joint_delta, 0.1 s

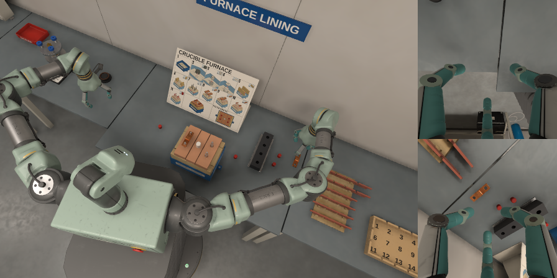R joints 89 67 -93 60 -121 105 44, 484 -606 924, -1 1 -100, -9 100 1, 56, tips 0 -36 147, 31 18 147, -31 18 147. L joints 101 53 -108 91 -113 97 -67, 525 356 942, 0 0 -100, 29 -96 0, 90, tips 0 54 147, 46 -27 147, -46 -27 147. Torso joints 359. Base. Camera -88 -235 1953, 45 4 -89, 19 -98 6

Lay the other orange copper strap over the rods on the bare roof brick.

R418482532445531422623501t500500500i500500500m499500500 L500500500500500500500501t500501500i500500500m500500500 B500500500
